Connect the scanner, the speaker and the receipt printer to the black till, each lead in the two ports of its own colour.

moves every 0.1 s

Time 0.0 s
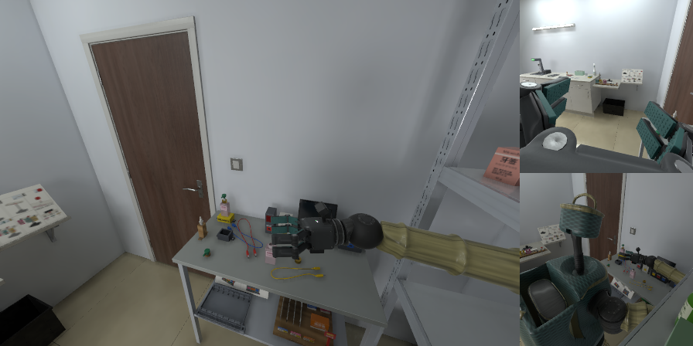C521 R504576340400507504506530595112e665571276 E517522

hold
E490508
E465529
E432556
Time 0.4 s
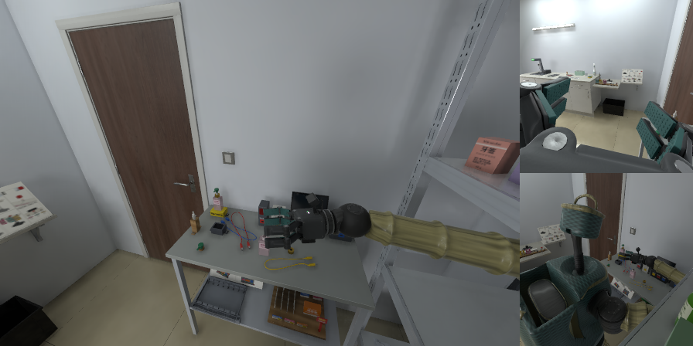C525 R496574341400507496498530595112e661570289 E512526

E404580
E390591
E395586
E419566
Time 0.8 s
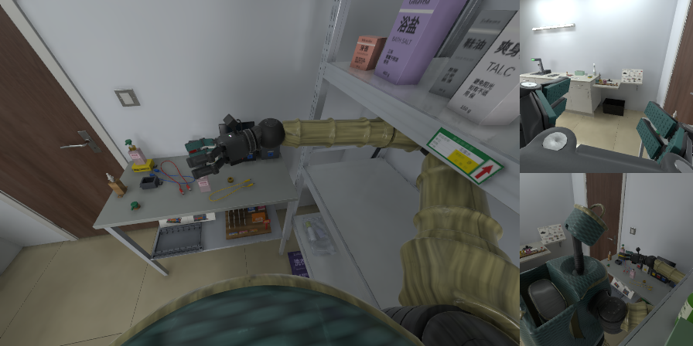C546 R447567334412507454458530585112e619563359 E487547

E453539
hold
hold
hold
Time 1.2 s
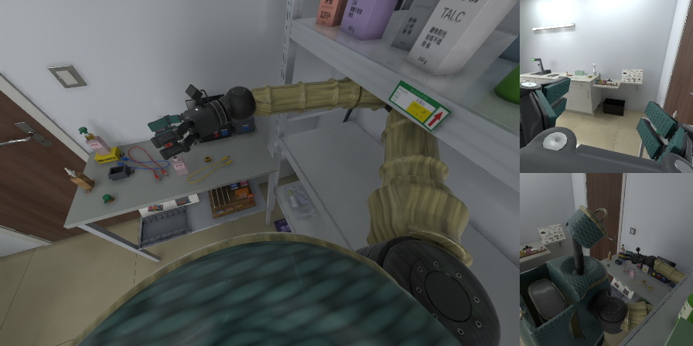C551 R436565329417507444448530580112e604561373 E480552

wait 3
R500501500
R500506500e500506500
R499513499e500512500
R499520499e500519500
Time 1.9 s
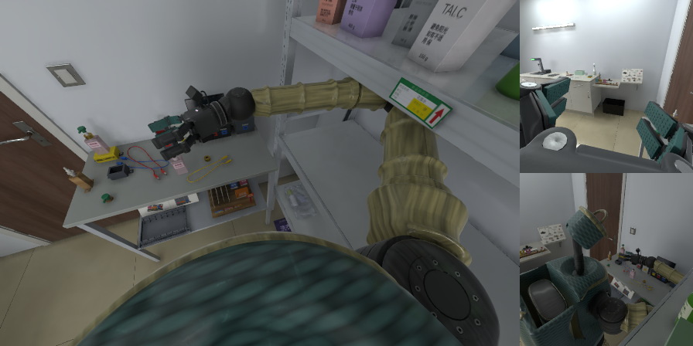C551 R436566329417507444448530580112e604561373 E480552

R500525500e500524500
R500523500e500523500
R500522500e500522500
R499521499e500521500
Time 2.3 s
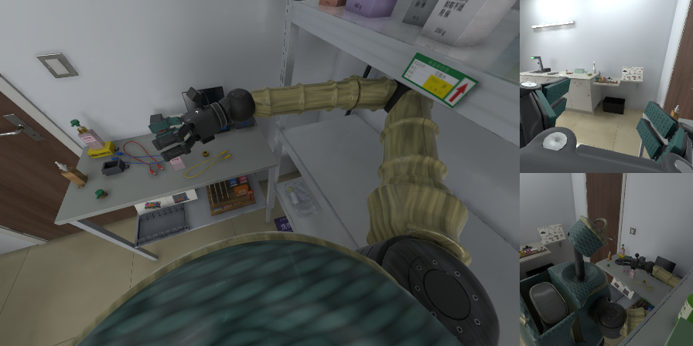C551 R436567329417507444448530580112e604562373 E480552

R499521500e500521500
R500521500e499521499
R500522500e500522500
R500519499e500519500
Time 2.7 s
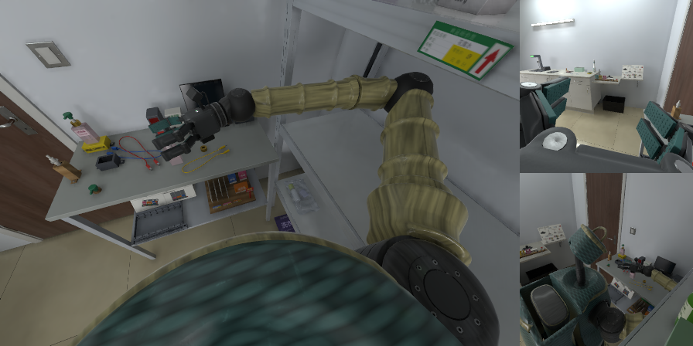C551 R436567329417507444448530580112e604562373 E480552

R499517499e500517500
R499514500e500516500
R500509500e499511499
hold
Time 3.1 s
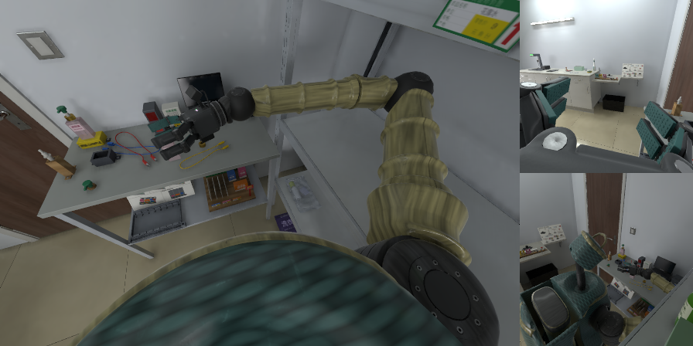C551 R436565329417507444448530580112e604561373 E480552

Re500501500
R499499499
hold
hold
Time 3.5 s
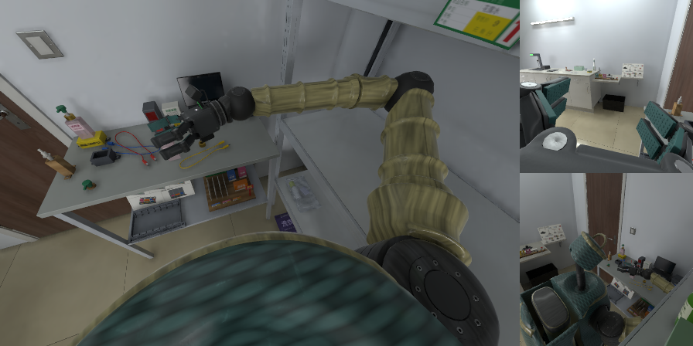C551 R436565329417507444448530580112e604561373 E480552

B500500502
B501500506
B503500513
B505500520
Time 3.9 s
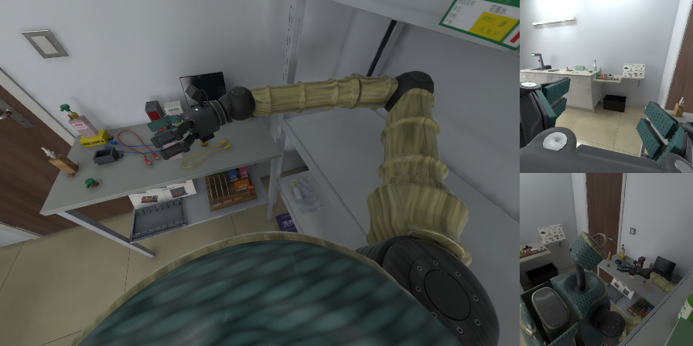C551 R436565329417507444448530580112e603561373 E480552

B507500526
B508500533
B509500539
R498500499 B511500545
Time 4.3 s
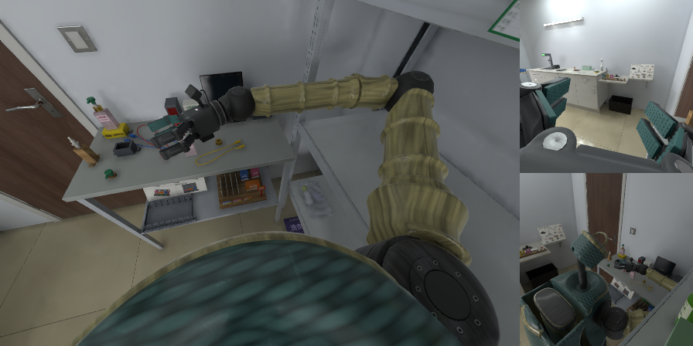C551 R436565329417507444448530580112e603561373 E480552

B513501551
B514501557
B515501561
B516501565
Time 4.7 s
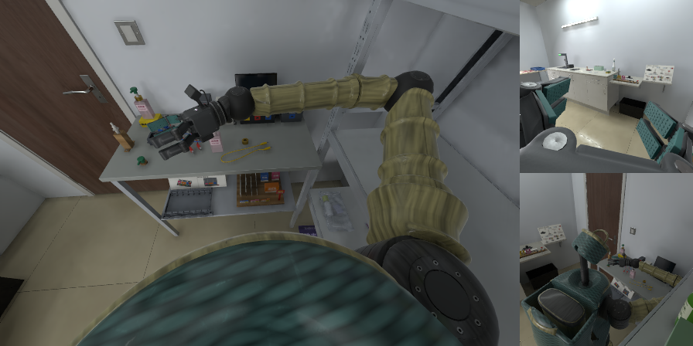C551 R435565329417507444448530580112e603561373 E480552

B517501570
B518501574
B519501577
R498500499 B519502579
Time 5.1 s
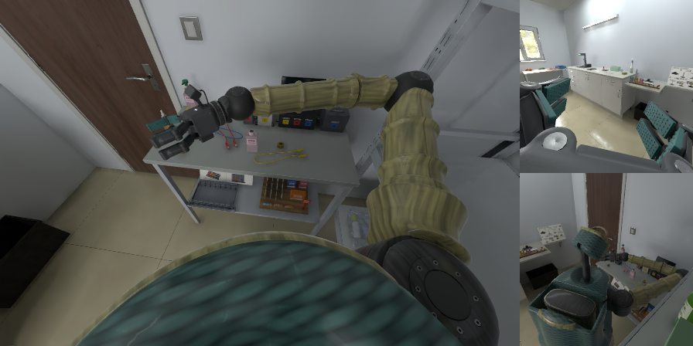C551 R435565329417507444448530580112e603561373 E480552

B520502582
B520502583
B521502583
B521502583
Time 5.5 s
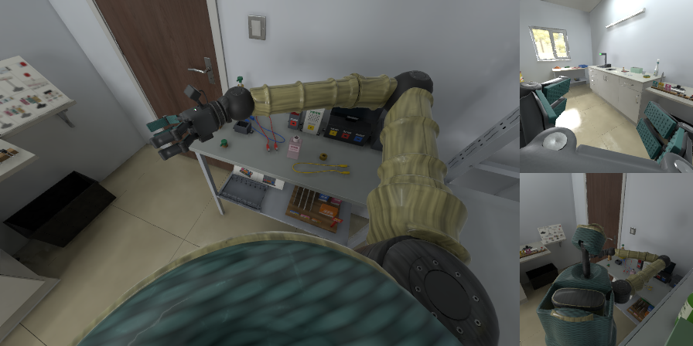C551 R435565329418507444448530580112e603561373 E480552

B520502583
B520502583
B520502582
B520502580
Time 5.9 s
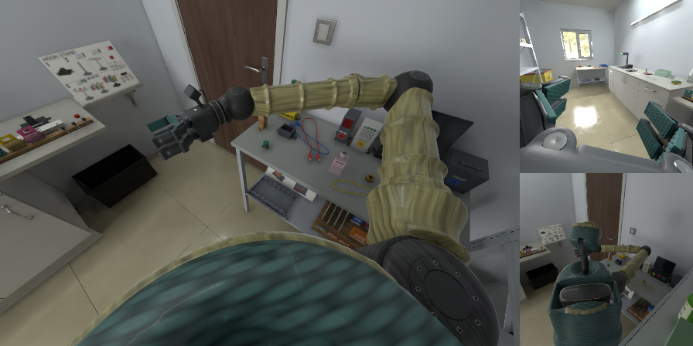C551 R435565329418507444448530580112e603561373 E480552

B519502578
B518502575
B518502571
B517502567
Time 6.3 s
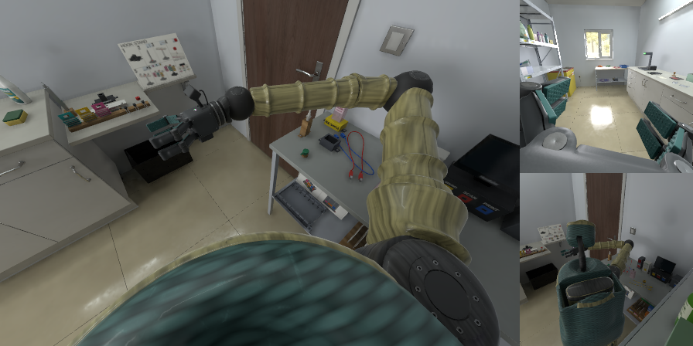C551 R435565329418507444448530580112e603561373 E480552

R500500500 B515501563
B514501559
B513501554
B512501549
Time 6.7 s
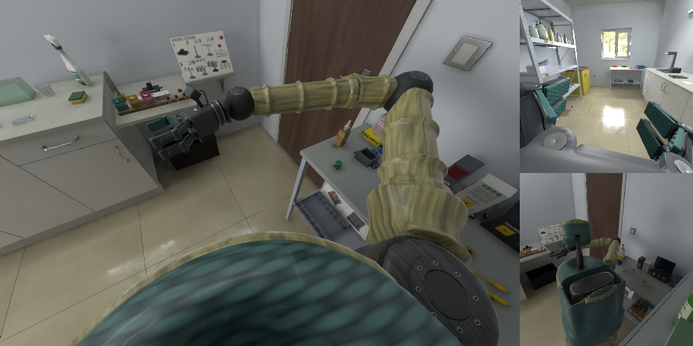C551 R435565329418507444448530580112e603561373 E480552

R500500500 B510501544
B509501538
B507501531
B506501524
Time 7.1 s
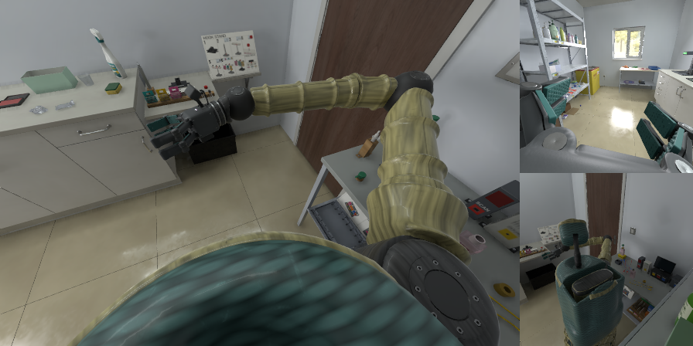C551 R435565329417507444448530580112e603561373 E480552

R501500500 B504501518
B502501511
B502501505
B507501502
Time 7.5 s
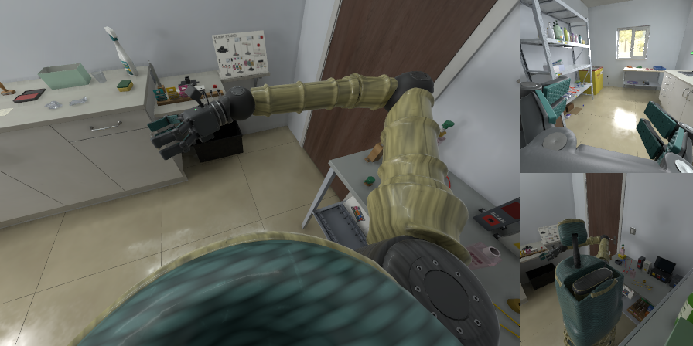C551 R436565329417507444448530580112e603561373 E480552

B517501500
B529501498
B540500494
B548500492
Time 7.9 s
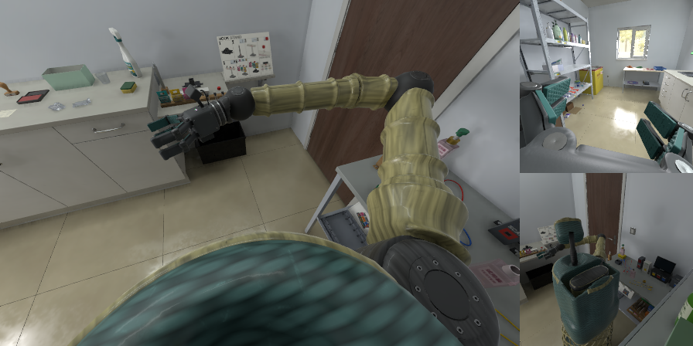C551 R436565329417507444448530580112e604561373 E480552

B555500494
B560500495
B564499495
B565499495
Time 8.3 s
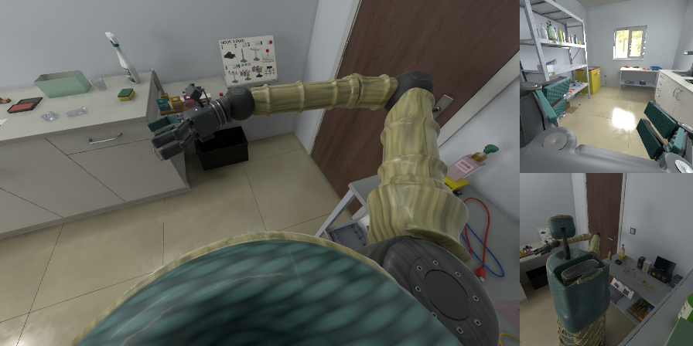C551 R436565329417507444448530580112e604561373 E480552

B563499497
B558499498
B552499498
B544499499
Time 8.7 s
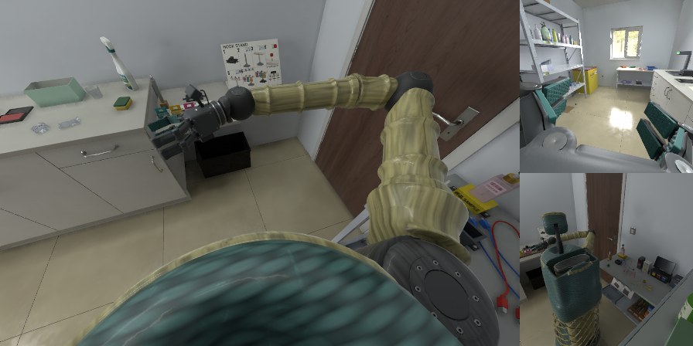C551 R436565329417507444448530580112e604561373 E480552

B533499499
B522499500
B511499501
B503499500
